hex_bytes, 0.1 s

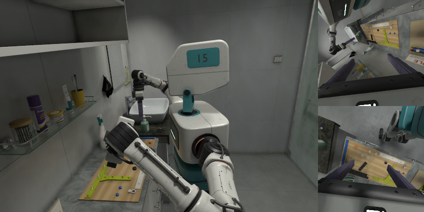R -146 457 1166, -1 100 0, 9 0 -100, 128. L -171 339 619, -28 48 83, -31 77 -55, 128. Base. Camera 765, -2 33 94, 100 7 0

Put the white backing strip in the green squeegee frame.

7F280B80D800800800000800800800800800800000800800800
